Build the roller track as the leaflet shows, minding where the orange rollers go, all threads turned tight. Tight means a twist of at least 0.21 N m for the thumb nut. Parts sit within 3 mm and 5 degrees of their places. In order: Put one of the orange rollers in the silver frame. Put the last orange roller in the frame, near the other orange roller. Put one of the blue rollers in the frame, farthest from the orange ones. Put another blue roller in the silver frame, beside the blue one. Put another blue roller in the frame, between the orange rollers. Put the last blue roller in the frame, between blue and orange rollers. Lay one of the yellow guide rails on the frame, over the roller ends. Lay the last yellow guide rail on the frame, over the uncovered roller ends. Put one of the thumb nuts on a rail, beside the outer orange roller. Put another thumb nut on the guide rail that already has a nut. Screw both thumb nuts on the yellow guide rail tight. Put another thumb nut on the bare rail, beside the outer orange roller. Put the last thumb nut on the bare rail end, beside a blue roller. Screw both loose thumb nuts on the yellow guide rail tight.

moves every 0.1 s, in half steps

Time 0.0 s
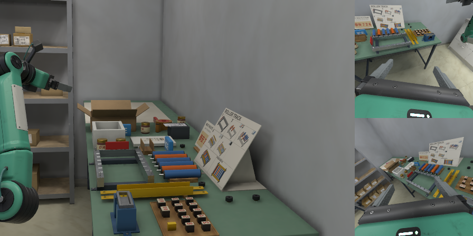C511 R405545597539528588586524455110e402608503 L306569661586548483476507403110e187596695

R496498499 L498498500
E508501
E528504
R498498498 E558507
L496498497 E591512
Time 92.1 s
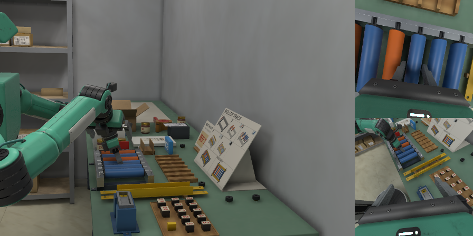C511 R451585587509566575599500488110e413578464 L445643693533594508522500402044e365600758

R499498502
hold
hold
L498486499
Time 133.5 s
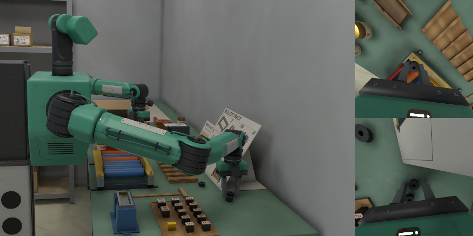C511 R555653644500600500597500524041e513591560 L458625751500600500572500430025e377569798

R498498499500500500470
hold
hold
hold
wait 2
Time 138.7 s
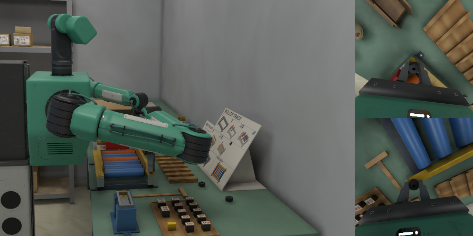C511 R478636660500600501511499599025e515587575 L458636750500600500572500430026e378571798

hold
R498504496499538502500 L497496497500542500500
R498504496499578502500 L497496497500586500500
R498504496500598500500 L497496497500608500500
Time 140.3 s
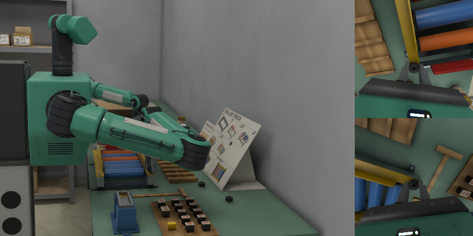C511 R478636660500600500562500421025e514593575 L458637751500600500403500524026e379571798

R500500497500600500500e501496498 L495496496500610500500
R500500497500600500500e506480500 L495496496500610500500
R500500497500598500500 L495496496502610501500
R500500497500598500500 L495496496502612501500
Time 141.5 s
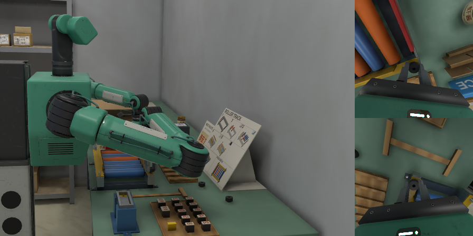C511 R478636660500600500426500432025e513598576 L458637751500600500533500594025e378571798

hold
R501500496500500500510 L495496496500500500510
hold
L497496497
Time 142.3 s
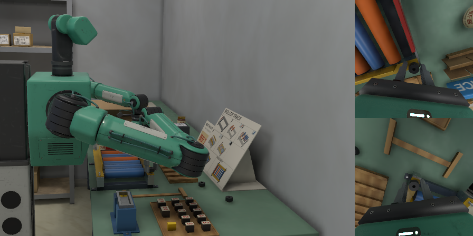C511 R479636660500600500435500424035e513597575 L458637751500600500521500598035e378571798

R497498497500392500500 L500498497500390500500
R498498499500386500500 L500498497500386500500
R498498499500384500500 L498498499500386500500
R498498499500386500500 L498496499500386500500e504496501
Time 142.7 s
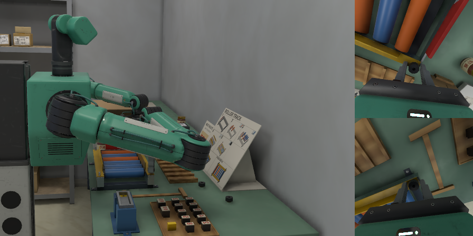C511 R478636660500600500509500400035e514592575 L458637751500600500445500583035e378572798

R498498499500386500500 L497498497500384500500
R500498497500386500500 L498498496498384499500
R498500496500386500500 L497498497498386499500
R498498499501384498500 L498496499500386500500
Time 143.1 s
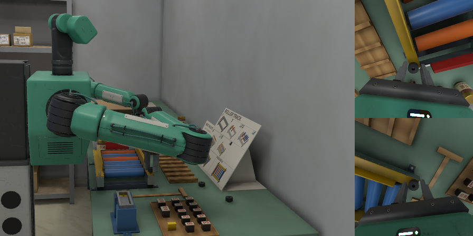C511 R479636660500600499579500438035e515587575 L458637750500600500401500516035e378571798

R498498499500384500500 L498498499500384500500
R498498499500386500500 L500498497500384500500
R498498499500386500500 L498498499498384499500
R497498497500384500500 L500498497498386499500
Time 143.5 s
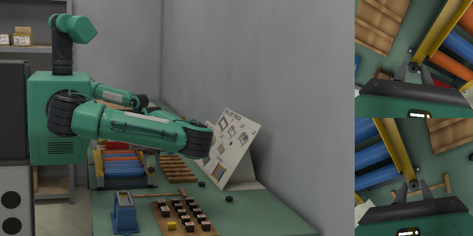C511 R478636660500600500599500516035e516582575 L458637751500600500421500438035e378571798

R498498496500386500500 L498498499500386500500
R500498497500386500500 L500498497500386500500
R498498499500386500500 L498498499500384500500
R498498499500386500500 L497498497500384500500
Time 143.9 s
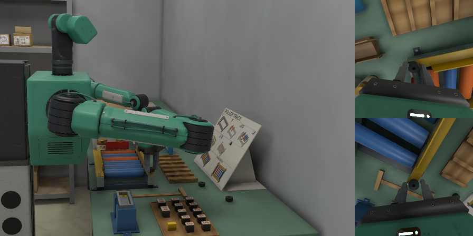C511 R479636660500600500556500583035e517579576 L458637751500600500491500400035e378571798

R497500497500386500500 L497498497500384500500
R498500499500386500500 L498498496500386500500
R498498499500384500500 L500498497500386500500
R500498497500384500500e503492503 L498498499500386500500e504494501
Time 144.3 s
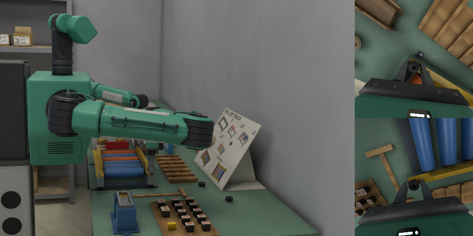C511 R478636660500600500477500597035e517576576 L458637750500600500567500426035e378572798

R500498497500386500500e502482501 L498498499500384500500
R498498499500386500500 L498496499500380500500
R498496499500386500500 L497496497500380500500
R497500497500386500500 L498498499500384500500
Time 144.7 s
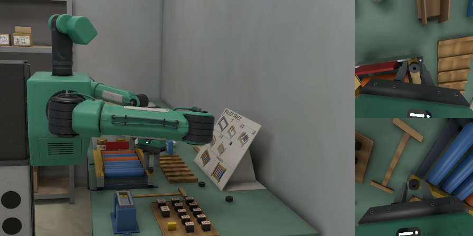C511 R478636660500600500413500550035e517572576 L458637750500600500600500499035e378571798

R500498497500386500500 L500498497500384500500
R500498497501392498500 L500498497500392500500
R498498499501430498500 L498498499500432500500
L498498499500472500500
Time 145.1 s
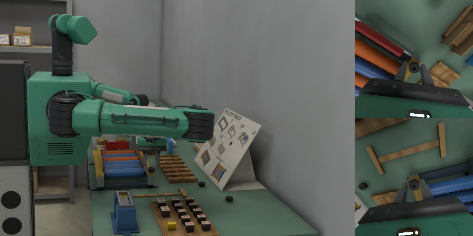C511 R479636660500600500402500482035e517571576 L458637750500600500577500564035e379571798

R497500497500496500500
R500500497500500500465 L498498499500500500465
hold
R498498499
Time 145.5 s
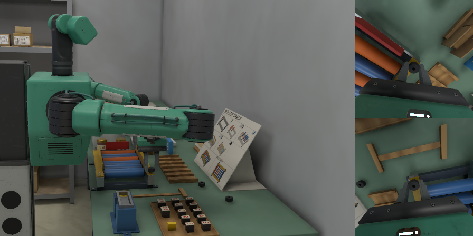C511 R478636660500600500402500480027e517571576 L458637751500600500576500565027e379571798

hold
R498498499500508500500 L498498496500508500500
R498498499500546500500 L498498496500546500500
R498498499500588500500 L498498496500588500500
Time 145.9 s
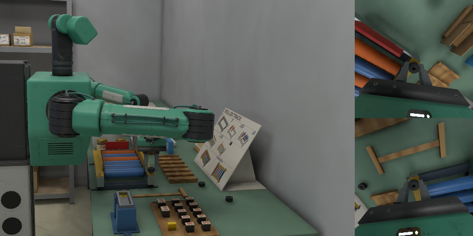C511 R478636660500600500401500485027e517571576 L458637751500600500579500562027e379571798

R500498497500610500500e500504500 L498498496501612498500
R500498497500614500500 L497498495501616498500
R500498497500616500500 L495498496500616500500
R500498497500616500500 L495498496500618500500
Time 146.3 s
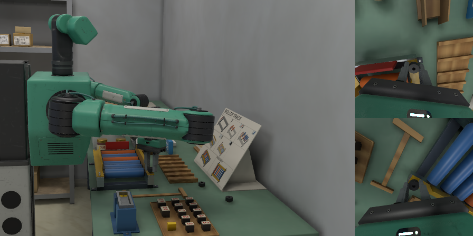C511 R478636660500600500419500558027e517573576 L458637751500600500599500490027e379571798

R500498497500616500500 L495498496500618500500
R500498497500616500500 L495498496502616501500
R500498497501616498500 L495498496502616501500
R500498497501614498500 L495498496500618500500
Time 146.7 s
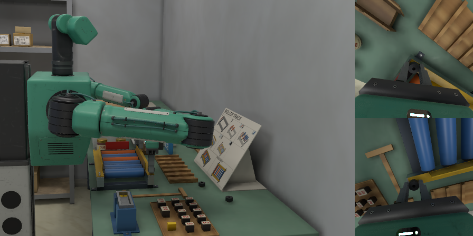C511 R478636660500600500498500600027e517576576 L458637751500600500551500414027e379571798

R500498497500614500500 L495498496500616500500
R500498497500616500500 L495498496502616501500
R500498497501616498500 L494498498502616501500
R500498497501616498500 L494498498502618501500
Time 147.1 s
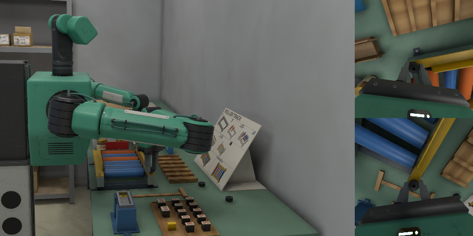C511 R478636660500600500572500569027e517580576 L458637751500600500472500404027e379571798

R500498497500614500500 L494498498502616501500
R500498497500616500500 L494498498502616501500
R500498497501616498500 L494498498502616501500
R500498497501614498500e498514499 L496498499502616501500e503494500
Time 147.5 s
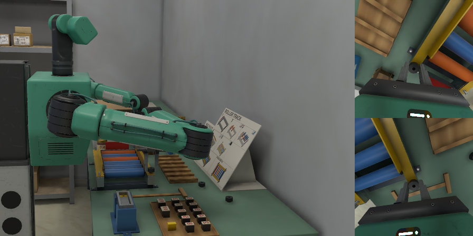C511 R478636660500600500600500494027e516584575 L458637750500600500411500455027e379572798

R500498497500614500500 L496498499503616500500
R500498497500616500500 L496498499501616498500
R500498497500616500500 L496498499500618500500
R500498497500616500500 L496498499502618501500
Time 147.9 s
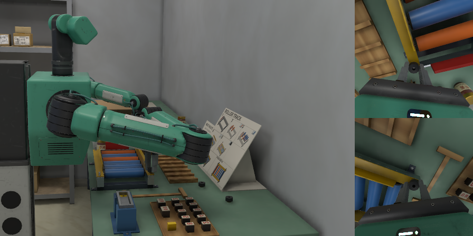C511 R478636660500600500563500423027e515588575 L458637750500600500406500535027e378571798

R500498497500614500500 L497498497503616500500
R500498497500614500500 L497498497502616501500
R500498497500616500500 L497498497502616501500
R500498497500616500500 L497498497502616501500
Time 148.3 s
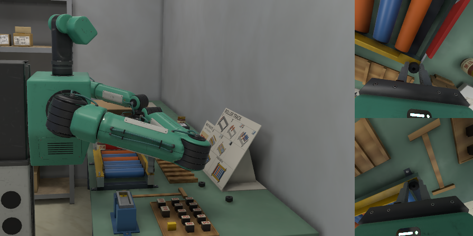C511 R478636660500600500487500401027e514593575 L458637751500600500462500592027e378571798

R500498497500616500500 L497498497502616501500
R500498497500608500500 L497498497502610501500
R500498497500570500500 L497498497502572501500
hold
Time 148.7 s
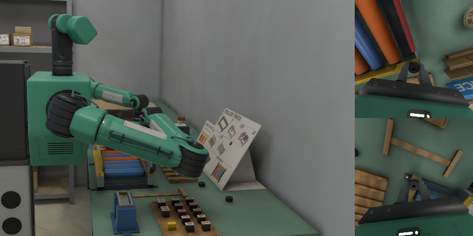C511 R478636660500600500426500433027e513598575 L458637751500600500531500595027e378571798

hold
hold
R500498497500500500510 L497498497500500500510
R500498497500500500508 L497498497500500500508
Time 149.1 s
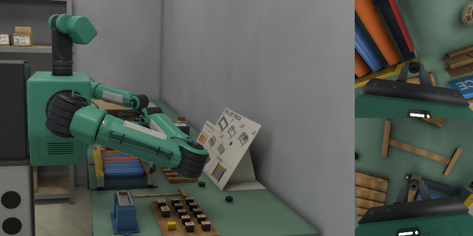C511 R479636660500600500424500435036e512598575 L458637751500600500533500594032e378571798

hold
hold
R497500497500474500500 L500496497501476498500
R497500497501432498500 L500496497500432500500
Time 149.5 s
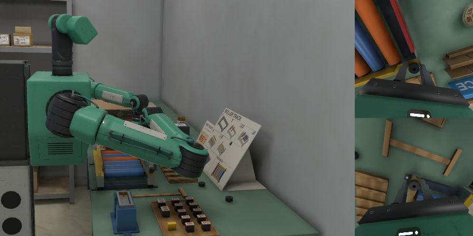C511 R479636660500600500428500430035e513598575 L458637751500600500527500596035e378571798

R498498499501398498500 L498498499500400500500
R498496499500386500500e510466501 L498498499500388500500
R498498499500386500500 L498498499500386500500
R500498497500386500500 L497498497500384500500
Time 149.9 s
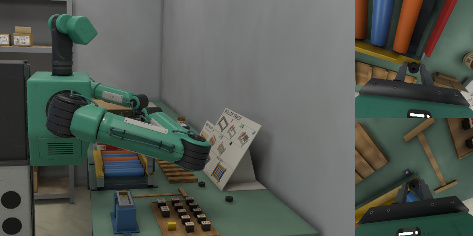C511 R479636660500600500496500400035e514592575 L458637751500600500454500589035e378571798

R498498496500384500500 L497498497500384500500
R498498499501384498500 L500496497498384499500
R498498499501384498500 L500496497498384499500e503496503
R498498499500386500500 L498498499500386500500
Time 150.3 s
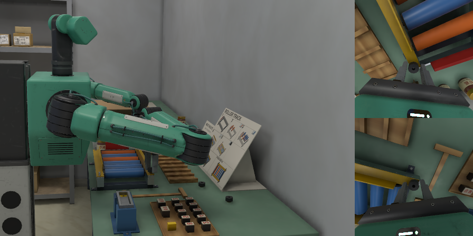C511 R479636660500600500571500430035e515587575 L458637750500600500403500526035e378571798

R497498497500386500500 L498498499500386500500
R497500497500386500500 L497498497500384500500
R500498497500384500500 L498496499500384500500
R498498499500384500500 L500496497500384500500
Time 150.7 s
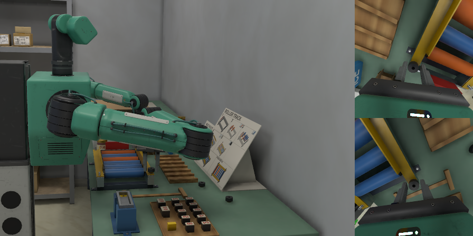C511 R478636660500600500600500504035e516583575 L458637751500600500415500447035e378571798

R498498499500384500500 L500498497500386500500
R498498499500386500500 L498498499500386500500
R500498497500386500500 L498498499501386498500
R498498496500384500500 L497498497501384498500
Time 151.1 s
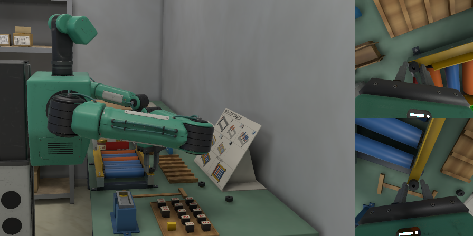C511 R479636660500600500565500576035e517579576 L458637751500600500481500402035e379571798

R497500497500384500500e504478498 L498498496498384499500
R498498499500386500500 L498496499498386499500e503496503
R498498499500386500500 L498496499500386500500
R498498499500386500500 L498496499500384500500
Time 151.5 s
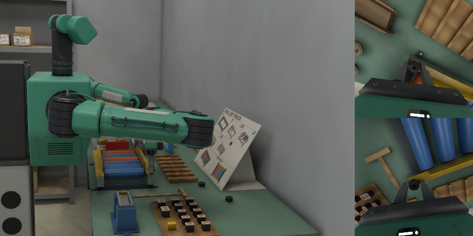C511 R478636660500600500489500599035e517575576 L458637751500600500559500419035e378571798

R498498499500384500500 L498500496500384500500
R498498499500384500500 L500498497500386500500
R500500497500386500500 L500498497500386500500
R500500497500386500500 L498496499500384500500
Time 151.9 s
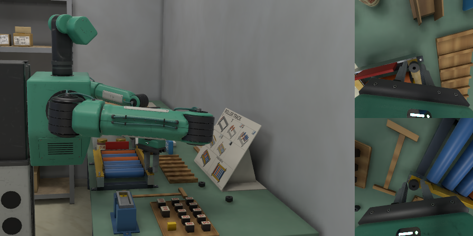C511 R478636660500600500419500559035e517573576 L458637750500600500599500488035e379571798

R498498499500384500500 L498498499500384500500
R497496497501384498500 L497498497500386500500
R497498497501410498500 L498498499500410500500
R500498497500454500500 L498496499500454500500
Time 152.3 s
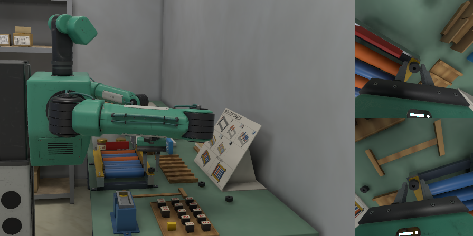C511 R478636660500600500401500487035e517571576 L458637751500600500579500561035e379571798

hold
hold
R497500497500502500465 L497498497500500500465
hold
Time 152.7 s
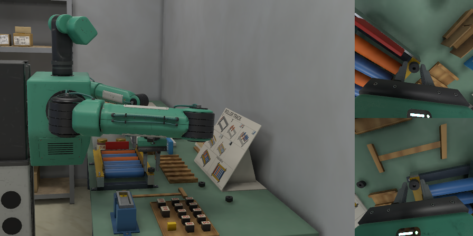C511 R479636660500600500402500481034e517570576 L458637751500600500576500565029e378571798

L498498496
hold
R500498497500524500500 L498498496500526500500
R500498497500568500500 L498498496500568500500
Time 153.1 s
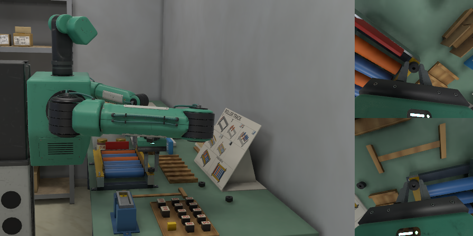C511 R478636660500600500401500487027e517571576 L458637751500600500579500561027e379571798

R500498497500602500500e500504500 L498498496500602500500
R500498497500614500500 L497498495500616500500e504498501
R498498499500614500500 L495498496500618500500
R500498497500614500500 L495498496500616500500
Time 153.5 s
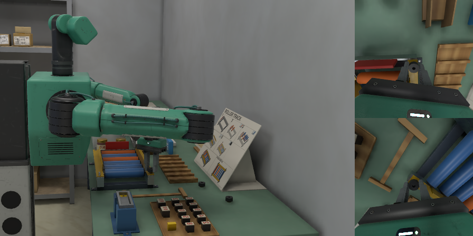C511 R478636660500600500414500550027e517572576 L458637751500600500600500500027e379571798

R500498497500616500500 L495498496500616500500
R500498497500616500500 L495498496501616498500
R500498497500614500500 L495498496501618498500
R500498497500614500500 L495498496502618501500
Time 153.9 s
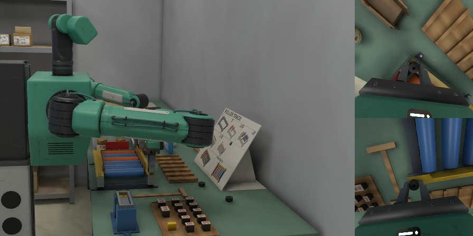C511 R478636660500600500488500599027e517575576 L458637751501600500560500420027e378571798

R500498497500616500500 L495498496502618501500
R500500497500616500500 L495498496502616501500
R500500497500616500500 L495498496502616501500
R500500497500614500500 L494498498502616501500
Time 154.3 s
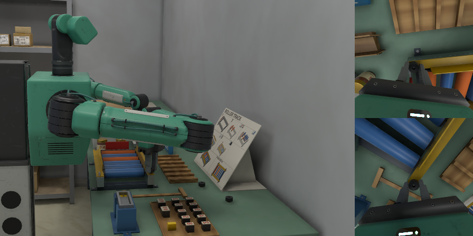C511 R478637660500600500565500576027e517579575 L458637751500600500482500402027e378571798

R500500497500616500500 L494498498502618501500
R500500497500616500500 L494498498502618501500
R500500497500614500500 L494498498503616500500
R500500497500616500500 L496498499503618500500e503496503
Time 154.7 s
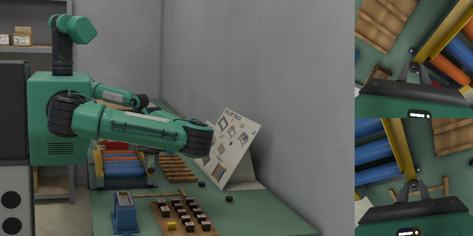C511 R478637660500600500600500504027e516583575 L458637750500600500416500446027e378571798

R500500497500616500500 L496498499502618501500
R500500497500614500500 L496498499502616501500
R500500497500616500500 L496498499502616501500
R500500497500616500500 L496498499503616500500
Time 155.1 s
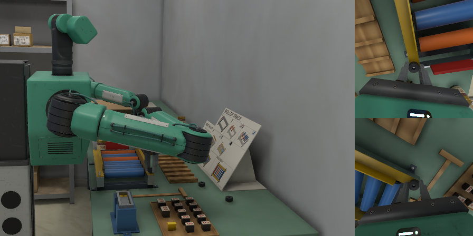C511 R478637660500600500571500430027e515587575 L458637750500600500403500525027e378571798

R500500497500616500500 L496498499503618500500
R500500497500614500500 L497498497502618501500
R500500497500614500500e496520499 L497498497502616501500
R500500497500616500500 L497498497502616501500
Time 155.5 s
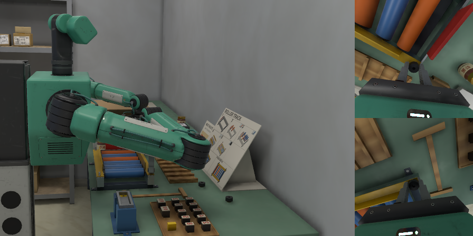C511 R478637660500600500497500400027e514592575 L458637751500600500453501588027e378571798

R500500497500616500500 L497498497502616501500
R500500497500614500500 L497498497503616500500
R500500497500590500500 L497498497503592500500
R500500497500548500500 L497498497502548501500
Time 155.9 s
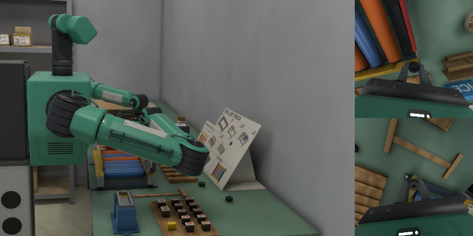C511 R478637660500600500428500430027e513597575 L458637751500600500527500596027e378571798

L497498497502514501500
hold
hold
R500500497500500500510 L497498497500500500510
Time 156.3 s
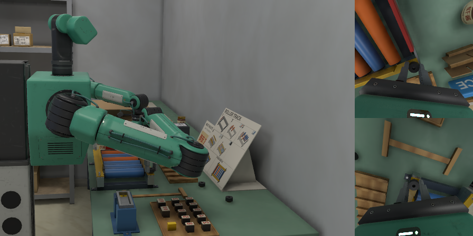C511 R478637660500600500424500435027e513598575 L458637751500600500533500594027e378571798

R500500497500500500508 L497498497500500500508
hold
hold
R497498497501474498500 L500498497500476500500
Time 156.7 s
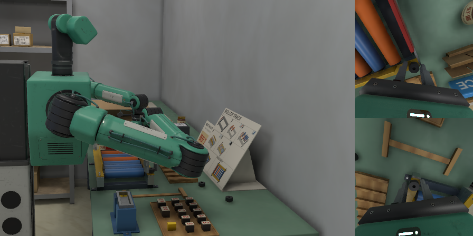C511 R479637660500600500424500435035e513598575 L458637751500600500533500594035e378571798

R497498497501430498500 L500498497500432500500
R498498499500398500500 L500498497500398500500
R498498499500386500500 L498498499500386500500
R498498499500386500500 L498498499500386500500
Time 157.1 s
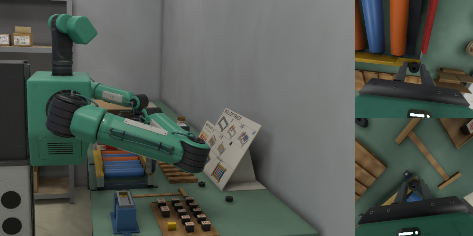C511 R478637660500600500476500403035e514593575 L458637750500600500473500596035e378572798

R498498496500386500500 L497498497500386500500
R500498497500386500500 L497498497500384500500
R500498497500384500500 L498498499500384500500
R498498499500384500500 L498498499500384500500
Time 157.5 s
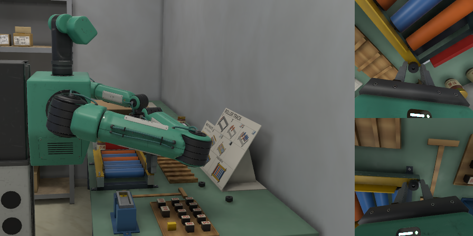C511 R479637660500600500555500416035e515588575 L458637751500600500411500545035e378572798

R498498499501386498500 L500498497498386499500
R497498497501386498500 L500498497498386499500
R497498497500386500500 L497498497500386500500
R498498499500384500500 L497498497500384500500
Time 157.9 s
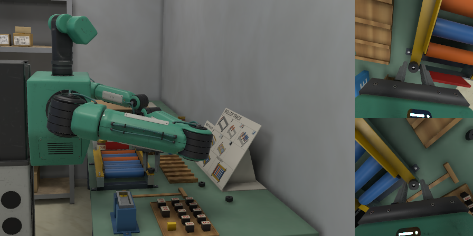C511 R478637660500600500599500483035e516584575 L458637750500600500406500466035e378572798

R498500499500384500500 L498498499500386500500
R500498497500386500500e503474503 L498496499500386500500
R500498497500386500500 L500496497500384500500
R498498499500384500500 L500498497500384500500
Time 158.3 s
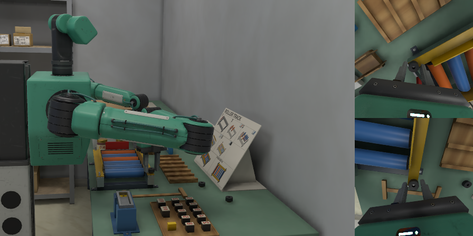C511 R479637660500600500580500561035e517579575 L458637751500600500461500408035e378572798

R497498497500384500500 L498500499500384500500
R498498499500384500500 L498498499501386498500
R498498499500386500500 L497496497501386498500
R498498499500386500500 L498498496500384500500
